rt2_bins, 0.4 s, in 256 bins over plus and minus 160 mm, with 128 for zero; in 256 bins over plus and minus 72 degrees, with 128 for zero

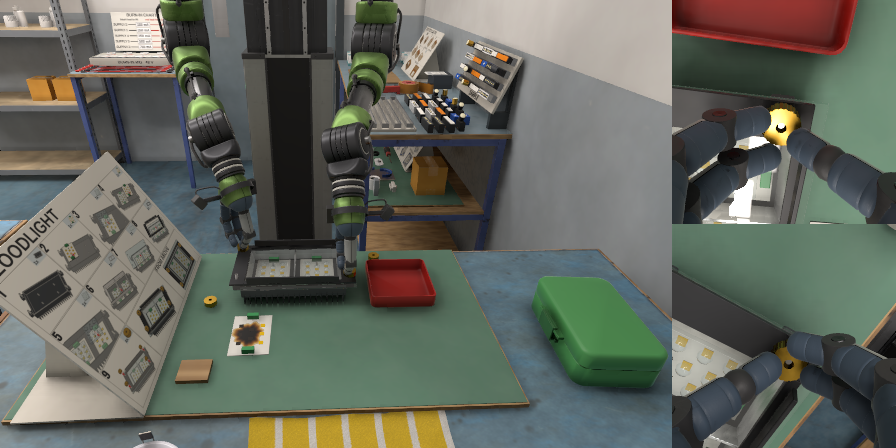R 392 -91 851, 1 1 -100, -81 -58 -1, 6, tips 0 -10 143, 12 11 144, -12 16 146. L 488 131 851, 0 0 -100, 100 4 0, 5, tips 0 10 142, 12 -16 145, -12 -8 144. Base. Camera 1183 71 1347, -87 4 -50, 4 100 1

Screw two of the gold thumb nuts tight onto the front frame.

0 128 127 128 127 128 128 231 128 121 130 128 133 130 128 134 130 128 128 128 128 128 128 244 128 130 128 128 126 128 128 126 128 128 128 128
